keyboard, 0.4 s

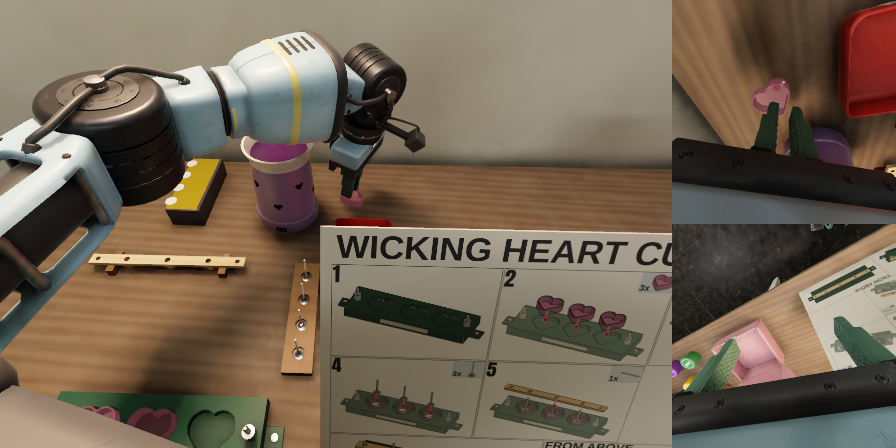R 437 142 -30, 0 100 0, -96 0 27, 110. L 26 406 457, -11 99 7, -48 1 -88, 14. Base. Head 16 48. Camera 451, 0 74 67, 100 0 0

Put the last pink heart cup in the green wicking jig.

L> a2 f15 s3
